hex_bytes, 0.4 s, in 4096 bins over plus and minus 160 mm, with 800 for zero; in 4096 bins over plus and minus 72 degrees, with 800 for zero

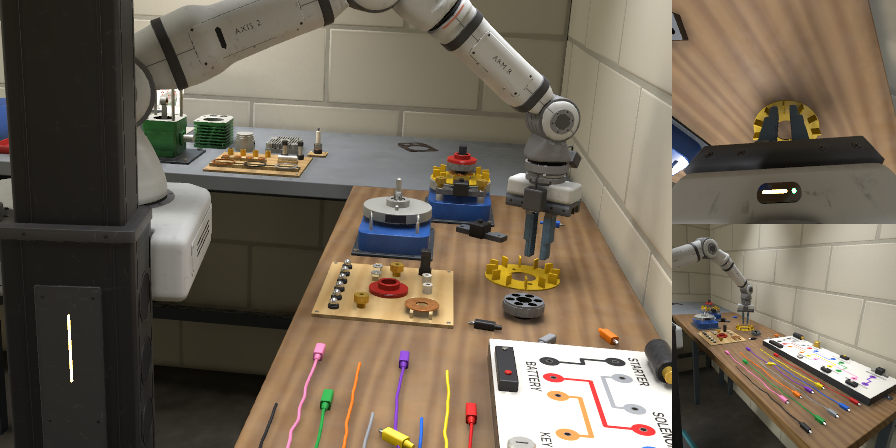R 353 444 1392, 0 100 0, 81 0 -59, 16. Base. Camera 473, 1 28 96, 100 -4 0

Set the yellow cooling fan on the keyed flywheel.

8018038A1800800800DF0800800800
